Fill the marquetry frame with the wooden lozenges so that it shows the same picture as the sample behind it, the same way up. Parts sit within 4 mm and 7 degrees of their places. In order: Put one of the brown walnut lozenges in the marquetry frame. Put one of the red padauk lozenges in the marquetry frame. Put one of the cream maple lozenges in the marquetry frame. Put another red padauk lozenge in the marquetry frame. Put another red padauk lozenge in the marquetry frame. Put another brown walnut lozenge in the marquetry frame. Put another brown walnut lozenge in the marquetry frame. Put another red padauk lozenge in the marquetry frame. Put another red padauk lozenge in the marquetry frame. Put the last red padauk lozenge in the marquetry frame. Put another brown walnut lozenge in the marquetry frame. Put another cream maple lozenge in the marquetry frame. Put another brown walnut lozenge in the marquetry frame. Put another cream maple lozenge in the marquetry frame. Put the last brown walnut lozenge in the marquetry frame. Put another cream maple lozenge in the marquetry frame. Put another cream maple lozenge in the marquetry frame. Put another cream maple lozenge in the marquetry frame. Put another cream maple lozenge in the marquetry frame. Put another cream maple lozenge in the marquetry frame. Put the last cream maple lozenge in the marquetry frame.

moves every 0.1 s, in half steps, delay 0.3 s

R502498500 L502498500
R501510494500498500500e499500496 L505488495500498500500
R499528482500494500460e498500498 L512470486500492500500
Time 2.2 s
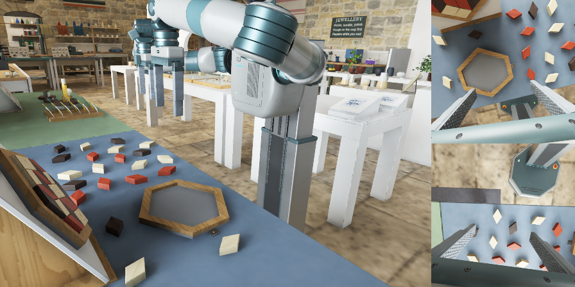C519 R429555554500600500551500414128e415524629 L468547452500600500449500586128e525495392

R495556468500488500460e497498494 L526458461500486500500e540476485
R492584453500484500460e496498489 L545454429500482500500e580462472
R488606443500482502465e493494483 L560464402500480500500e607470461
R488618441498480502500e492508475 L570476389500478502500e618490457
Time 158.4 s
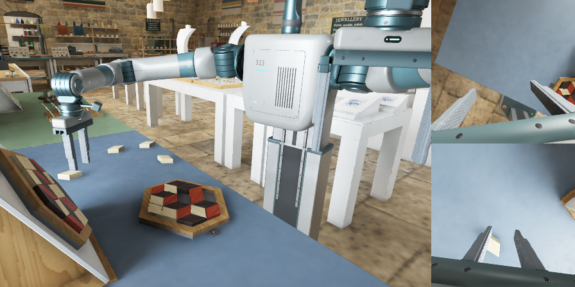C519 R390599468501600500479500402053e409528552 L558538349500600500405500530128e638498354

hold
R497502505
hold
hold
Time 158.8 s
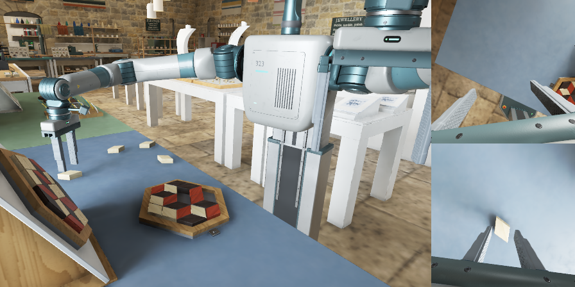C519 R375605475501600500484500401053e409529553 L558538349500600500405500530128e638498354

hold
hold
R504498499
hold
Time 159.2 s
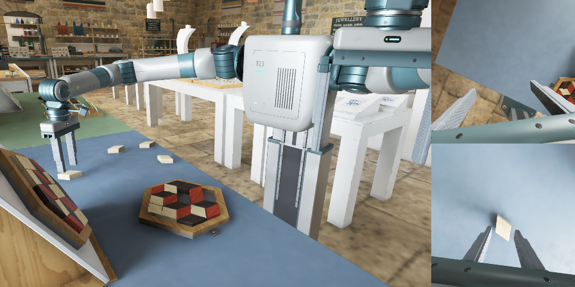C519 R375605476500600500484500401053e409529554 L558538349500600500405500530128e638498354

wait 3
R503514504
R505530503500498500500
R505532503
R502520502
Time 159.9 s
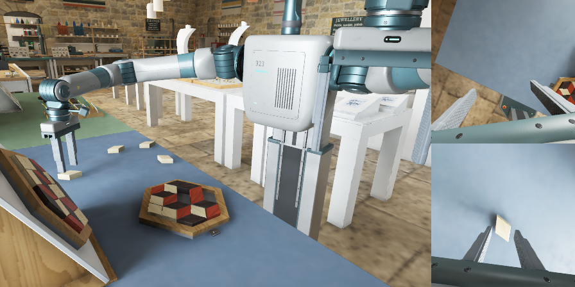C519 R375605476500600500484500401053e409529554 L558538349500600500405500530128e638498354

hold
R502500502
hold
R502498502498500500482
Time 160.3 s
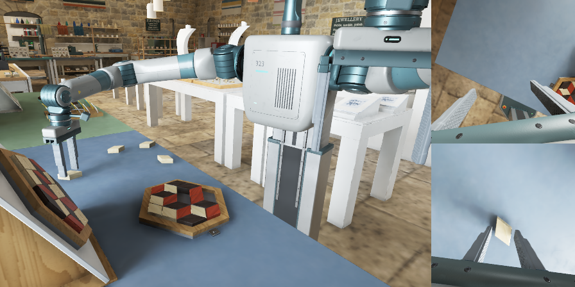C519 R375610476500600501485501401053e409531554 L558538349500600500405500530128e638498354

hold
hold
hold
R502486500
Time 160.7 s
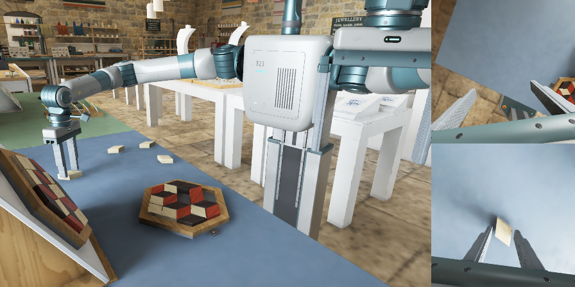C519 R375610476500600500485500401052e409531554 L558538349500600500405500530128e638498354

R504464499
R523442494500508500500
R558428484500522500500
R595434472500536500500
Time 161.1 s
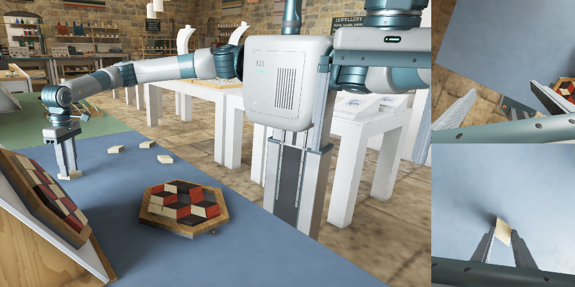C519 R375610476500600500485500401038e409531554 L558538349500600500405500530128e638498354

R619452463502544500500
R633472459502546500500
R639488456500548498500
R641496458500548498500
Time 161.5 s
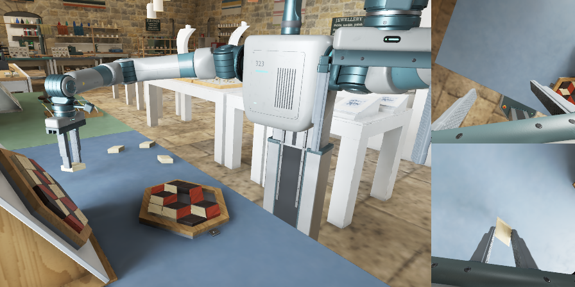C519 R382600474500600499475499403038e409528555 L558538349500600500405500530128e638498354

R641498458500548498500e494510452
R643498457500546498500
R643498457500546498500
R643500457500546498500
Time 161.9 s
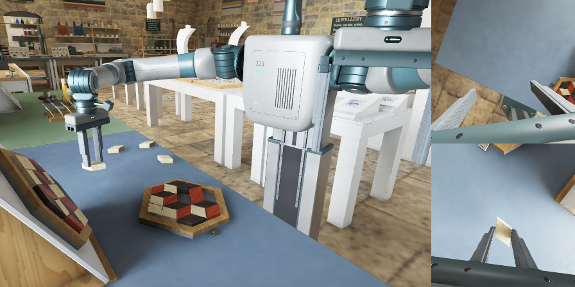C519 R404597467499600500450500413038e409529552 L558538349500600500405500530128e638498354

R640500456500548498500
R640500456500548498500
R641498458500548498500
R641500458500546498500e511526385
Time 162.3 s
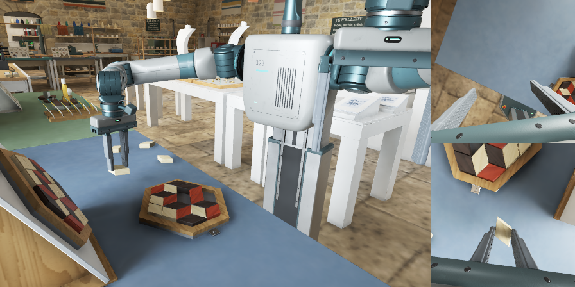C519 R427597459499600500429499429038e408531542 L558538349500600500405500530128e638498354

R639500458500546500500
R635504459500546500500
R629510462500548498500
R612518469500544498500
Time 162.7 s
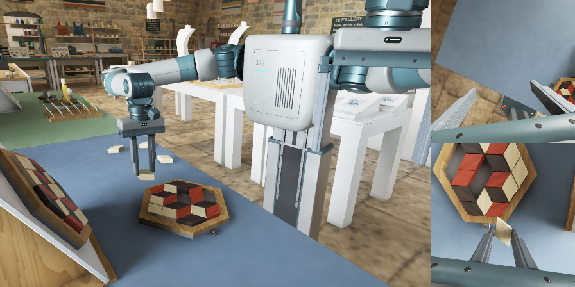C519 R450597452500600500413500451038e408536526 L558538349500600500405500530128e638498354

R589524477500538498500
R558522486500528500500
R531514493
hold
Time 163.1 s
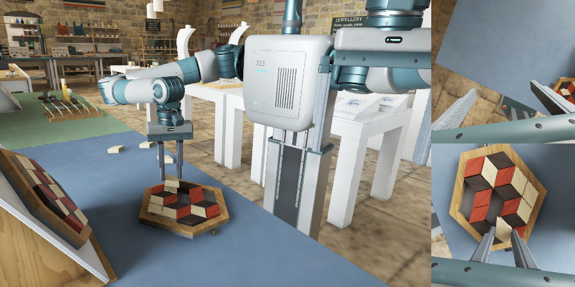C519 R469598446500600500404500472038e413541505 L558538348500600500405500530128e638498354

R504500501498502498500
hold
R500498502
hold
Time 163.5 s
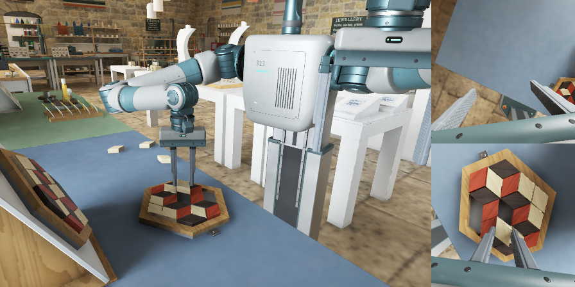C519 R479601443499600501401500487038e416545498 L558538348500600500405500530128e638498354

R498504502
R496510503
R497518505
R499522504
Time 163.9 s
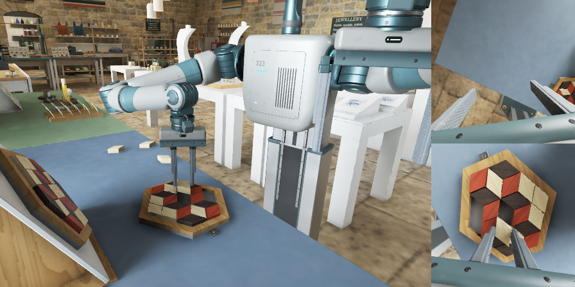C519 R479601443500600500401500487038e416546499 L558538349500600500405500530128e638498354

R501524504
R500522502
hold
R498506502500500500515
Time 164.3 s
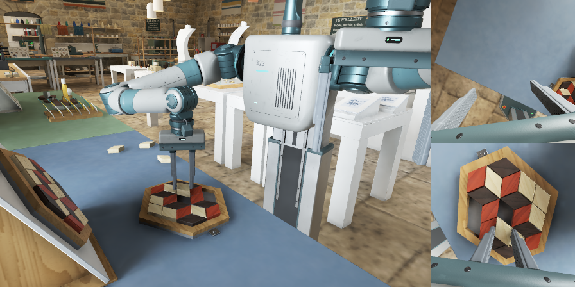C519 R479604443500600500401500487038e416547500 L558538349500600500405500530128e638498354

hold
hold
hold
hold
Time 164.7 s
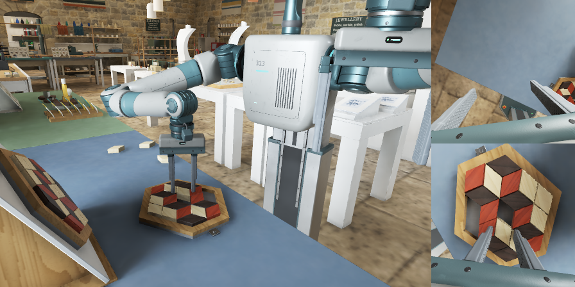C519 R479607443500600500401500487053e417549500 L558538348500600500405500530128e638498354

hold
hold
hold
R501500504
R499500504
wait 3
R497478507
R491458516
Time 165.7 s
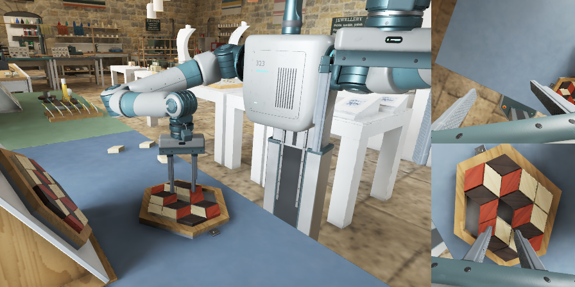C519 R478607443500600500401500487053e417549501 L558538349500600500405500530128e638498354

R467448542500504500500
R442454573500508500500e465456591
R421468597500512500500
R411482609500514500500
R409492611500514500500
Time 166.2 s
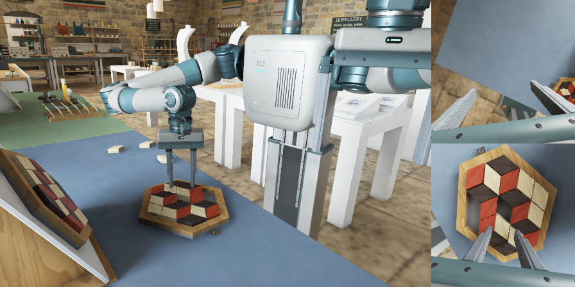C519 R477602445500600500401500488053e415546503 L558538348500600500405500530128e638498354

R409496609500514500500
R409498609502512500500
R409498609502512502500
R409498611502514502500
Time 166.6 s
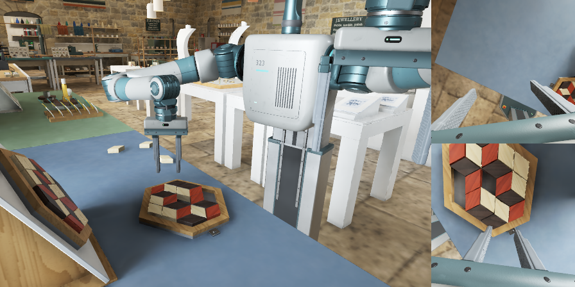C519 R463598461500600499400500495053e409540527 L558538349500600500405500530128e638498354

R411500611500514500500
R409498611500514500500
R409498609500514500500
R409498609500514502500
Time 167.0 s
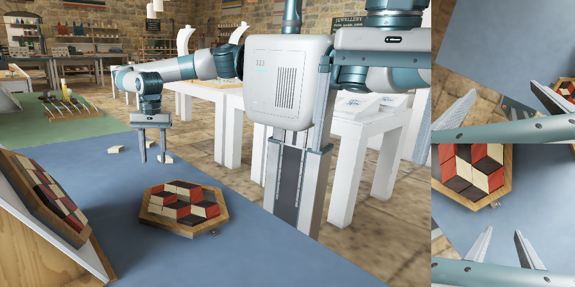C519 R448598479500600500400500502053e410534555 L558538349500600500405500530128e638498354

R409498609500514502500
R409498611500514502500
R409498611500512502500
R409498611500512500500
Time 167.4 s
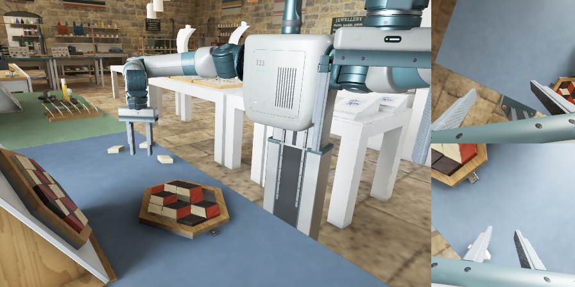C519 R433598497501600500401501510053e418526580 L558538349500600500405500530128e638498354

R409498609500514500500
R411502609500514500500e549466561
R411506609500514502500
R416514604500514502500
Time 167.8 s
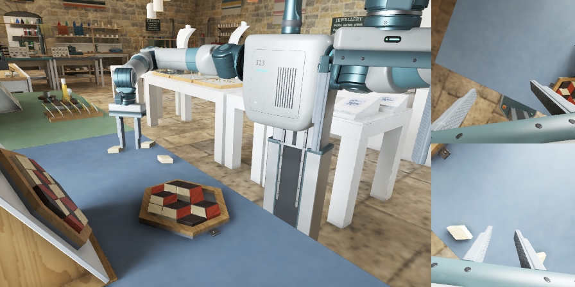C519 R419598512500600500401500517053e428517598 L558538349500600500405500530128e638498354

R423520594500514502500
R440528575500512502500
R457532554500510502500
R477524532
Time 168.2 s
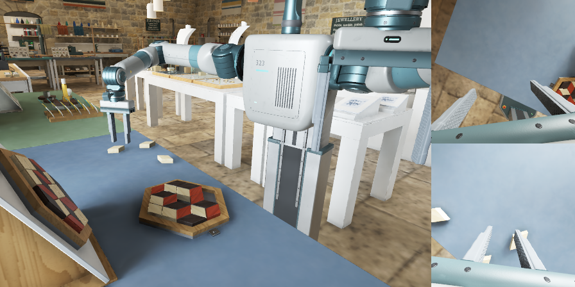C519 R403599532501600500403501525053e436511608 L558538349500600500405500530128e638498354

hold
hold
hold
hold
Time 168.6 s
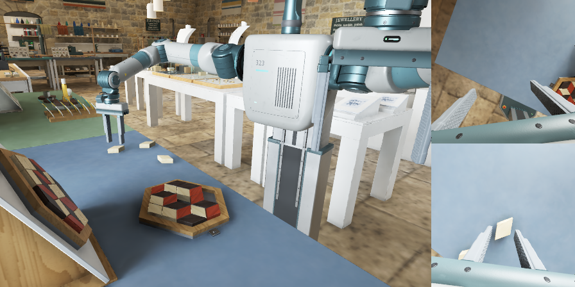C519 R394605542501600499405501531053e439509610 L558538349500600500405500530128e638498354

hold
hold
R504498497
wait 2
R502498500
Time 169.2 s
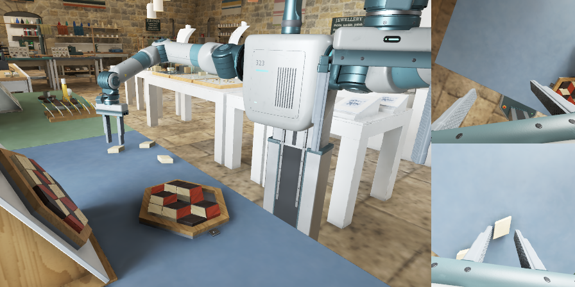C519 R394605543500600500405500532053e439509610 L558538349500600500405500530128e638498354

hold
hold
R504516497
R506530497
R506532497
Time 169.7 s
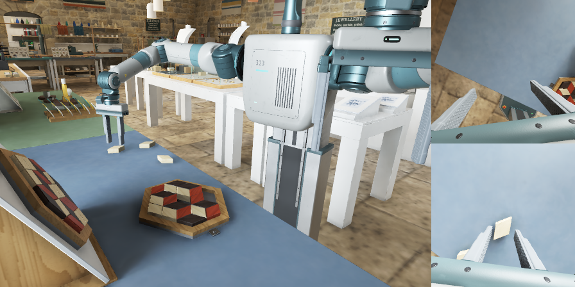C519 R394605542500600500405500531053e439509610 L558538349500600500405500530128e638498354

R504520497
hold
R502502500
hold
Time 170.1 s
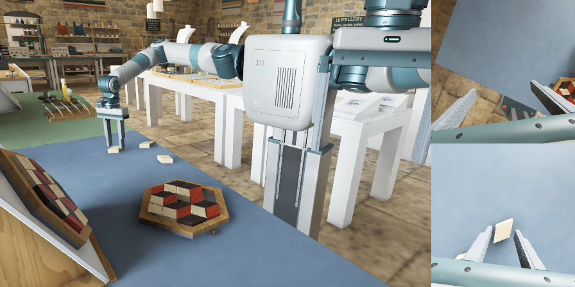C519 R394609542500600500405500532053e438510609 L558538349500600500405500530128e638498354

R502498502500500500482
hold
hold
hold
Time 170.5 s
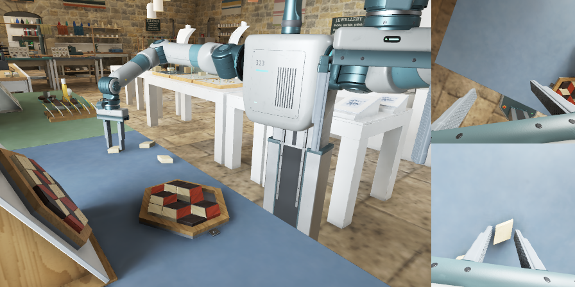C519 R394610542500600500405500532053e437510608 L558538349500600500405500530128e638498354

R502486500
R504466499
R515444483500492500500
R537430457500480500500
R559434429500468500500
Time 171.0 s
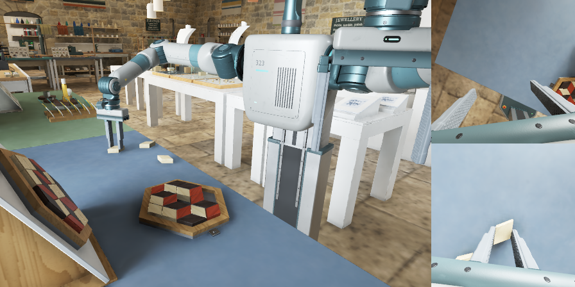C519 R394610542500600500405500532038e437510608 L558538349500600500405500530128e638498354

R574450408502462500500
R584472396502460500500
R587486392500458500500
R589494389500458500500
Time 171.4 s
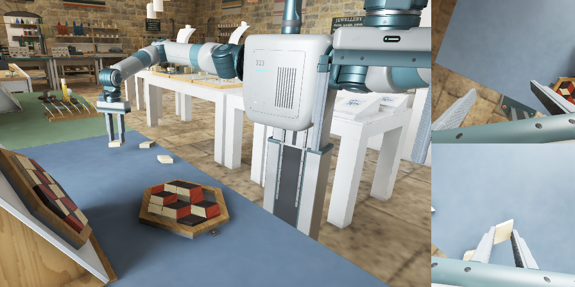C519 R399600536500600499403500523038e438510609 L558538349500600500405500530128e638498354

R589496389500458498500
R589498389500460498500
R589498389500460498500e434546398
R589498389498458500500e438548387
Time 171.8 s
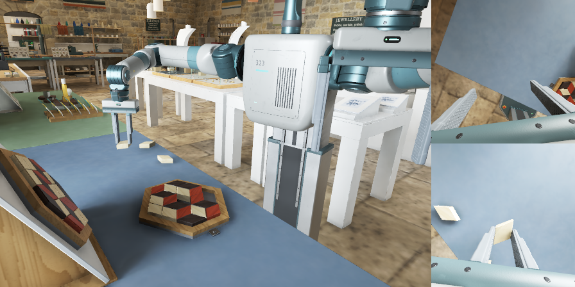C519 R412597519499600500400499500038e430515601 L558538349500600500405500530128e638498354

R589498389498458500500e440546374
R589498391500458500500
R589498391500460500500
R589498389500460498500
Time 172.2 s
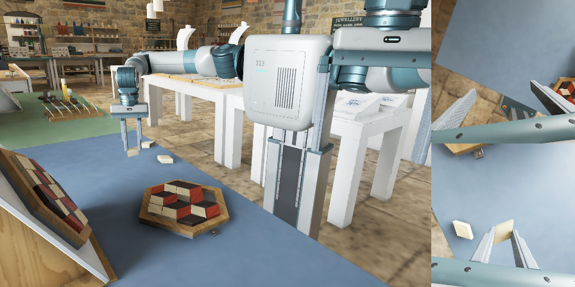C519 R426597500500600500403500477038e420523585 L558538349500600500405500530128e638498354

R589498389500460498500
R589498389500458498500e477536331
R589498389498458500500e487532332
R589498389498458500500e497528332
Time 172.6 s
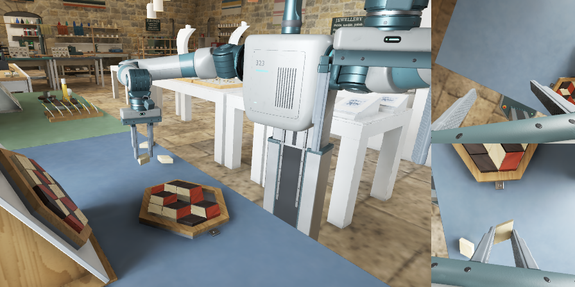C519 R441597482500600500411500454038e411531562 L558538349500600500405500530128e638498354

R589498391498460500500e510524332
R589500391498460500500e520522334
R587502392498460500500e529520341
R585506394498458498500e537518352
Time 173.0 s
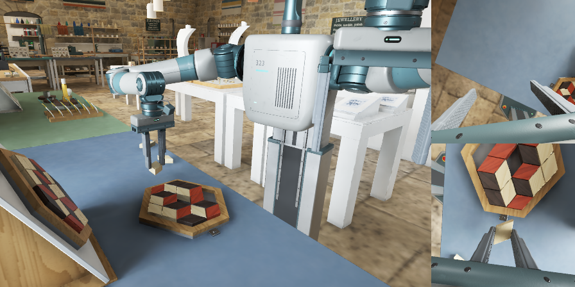C519 R455597464500600500424500435038e408537534 L558538349500600500405500530128e638498354

R580510399500458498500e541514363
R569516415500462500500
R556522434498466500500
R537520457498476500500
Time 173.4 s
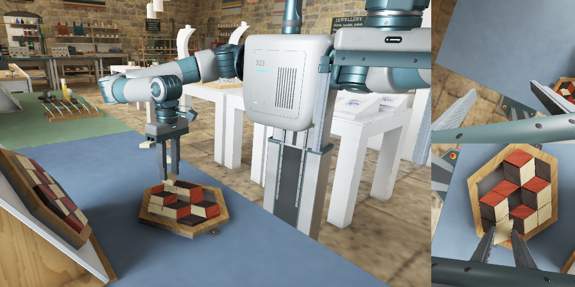C519 R468597448500600500439500421038e412540507 L558538349500600500405500530128e638498354

hold
R507504493498494498500
hold
hold
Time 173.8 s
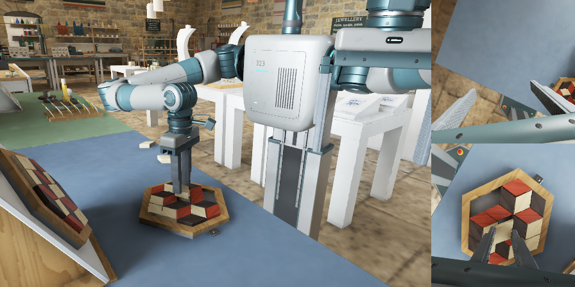C519 R479601433500600501459500409038e418543491 L558538348500600500405500530128e638498354

hold
hold
hold
R499498504
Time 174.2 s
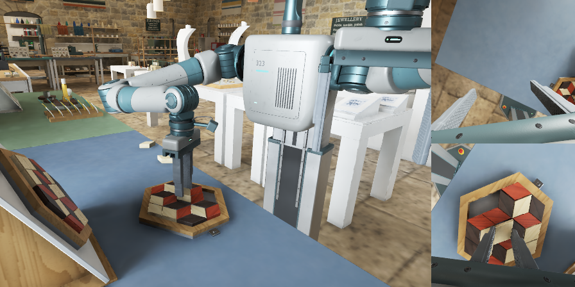C519 R480601432500600500461500408038e419543490 L558538349500600500405500530128e638498354

hold
hold
R499500504
hold
hold
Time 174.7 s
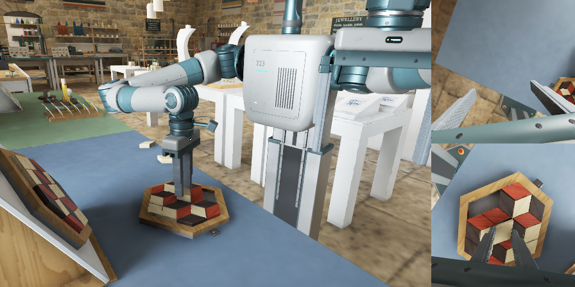C519 R480601432500600500461500408038e419543490 L558538348500600500405500530128e638498354

hold
R501502504
R503508504500502502500
R503516504
R500522502
R498524502500500500500
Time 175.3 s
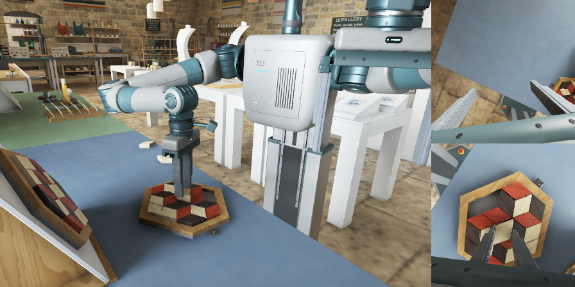C519 R480602432500600500461500408038e419543491 L558538348500600500405500530128e638498354

R499522504
R501514504
R501506504500500500515
R500500502
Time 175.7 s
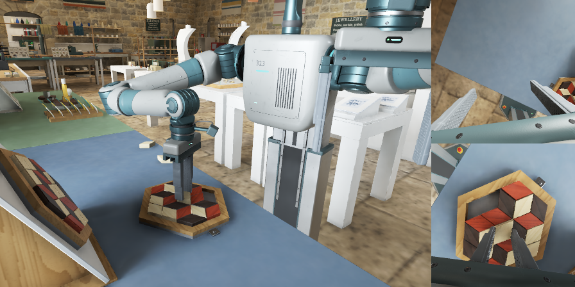C519 R480605432500600500460500408038e419545490 L558538348500600500405500530128e638498354

hold
hold
hold
hold
